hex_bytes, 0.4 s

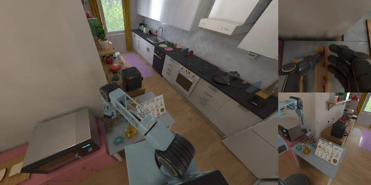R -361 1138 636, -13 88 46, 93 -6 37, 16, tips 0 -22 176, 30 19 179, 0 18 178, -30 18 178. Base. Camera 1237, 0 73 68, 100 0 0

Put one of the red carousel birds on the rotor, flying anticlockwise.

800800800800800800F5180082F7FF8007B67F68007C98018007B4806800800800
